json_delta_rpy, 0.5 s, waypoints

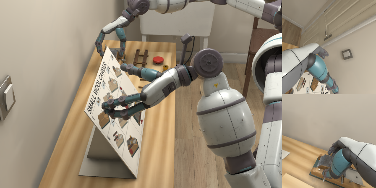R 869 114 107, -16 32 -93, 89 45 0, 66, tips 21 15 153, 30 101 155, 5 101 155. L 470 671 353, 98 13 -15, 18 -92 36, 119, tips 21 13 152, 30 -130 154, 6 -130 154. Base. Camera -31 1420 923, 41 -73 -55, -87 -50 0

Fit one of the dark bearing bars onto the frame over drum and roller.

{"right": {"position": {"x": 0.0, "y": -0.1, "z": 11.3}, "grip": 0.56, "thumb": {"thumb_x": 0.1, "thumb_y": -0.2, "thumb_z": 0.0}, "index": {"index_x": 0.0, "index_y": 0.5, "index_z": 0.0}, "middle": {"middle_x": 0.1, "middle_y": 0.0, "middle_z": 0.0}}, "left": {"position": {"x": 0.0, "y": 0.0, "z": 0.1}}}
